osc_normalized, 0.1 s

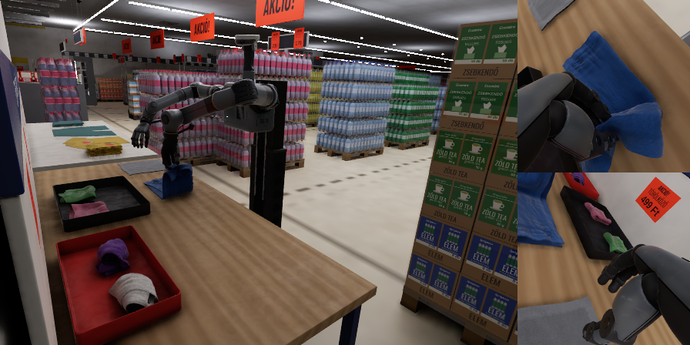R 504 -391 152, 12 12 -99, 70 70 17, 55, tips 17 11 124, 27 82 125, 6 82 125, -16 83 121. L 510 93 147, -2 44 -90, -5 90 44, 7, tips 16 -36 122, 25 -59 124, 6 -60 124, -13 -56 122. Base. Camera 1033 1366 537, -59 -75 -29, -79 61 4

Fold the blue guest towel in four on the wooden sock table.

[0.000, 0.000, 0.000, 0.000, 0.000, 0.000, -0.14, 0.000, 0.000, 0.000, 0.000, 0.000, 0.000, 0.000, 0.000, 0.000, 0.000, 0.000, 0.000, 0.006, -0.064, 0.009, 0.041, 0.000, 0.000, 1.00, 0.000, 0.000, 0.000, 0.000, 0.000, 0.000, 0.000, 0.000, 0.000, 0.000, 0.000, 0.000, 0.000, 0.000, 0.000]
